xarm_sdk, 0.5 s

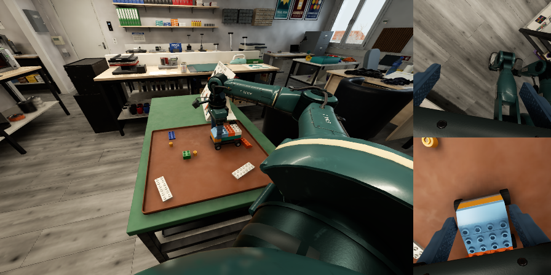R 435 -450 940, -1 -1 -100, 87 -49 0, 72. L 271 332 1023, 1 0 -100, 1 -100 0, 110. Base. Head -44 37. Camera 92 -60 1296, 57 -55 -60, -69 -72 0
right.set_servo_cartesian([434.7, -450.1, 939.7, -179.9, 0.5, 60.6])
right.set_gripper_position(560)
left.set_servo_cartesian([271.2, 331.5, 1023.4, 179.8, -0.5, 0.5])
left.set_gripper_position(850)
base.move(0.0, 0.0, 0.0)
head.move(-43.9, 37.2)

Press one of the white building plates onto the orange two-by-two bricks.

right.set_servo_cartesian([424.5, -448.4, 981.2, -179.8, 0.6, 62.1])
left.set_servo_cartesian([271.5, 331.4, 1023.2, 179.8, -0.5, 0.5])
